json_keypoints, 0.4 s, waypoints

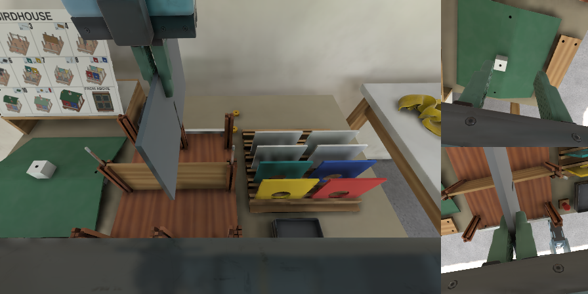R 395 79 1148, 0 0 -100, 4 -100 0, 6. L 424 409 1104, -1 1 -100, -100 -2 1, 50. Base. Head 0 56. Camera 180 -1 1313, 57 0 -82, 0 -100 0
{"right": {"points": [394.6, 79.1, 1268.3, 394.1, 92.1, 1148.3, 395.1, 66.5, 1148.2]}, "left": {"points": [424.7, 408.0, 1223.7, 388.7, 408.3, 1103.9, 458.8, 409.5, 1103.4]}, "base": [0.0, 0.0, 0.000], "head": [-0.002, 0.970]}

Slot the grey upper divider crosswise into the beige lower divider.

{"right": {"points": [368.5, 118.9, 1210.0, 368.7, 128.8, 1090.0, 369.4, 108.9, 1090.0]}, "left": {"points": [424.4, 408.9, 1223.5, 388.4, 409.0, 1103.8, 458.5, 410.3, 1103.2]}, "base": [-0.1, 0.7, -0.001], "head": [-0.010, 0.969]}
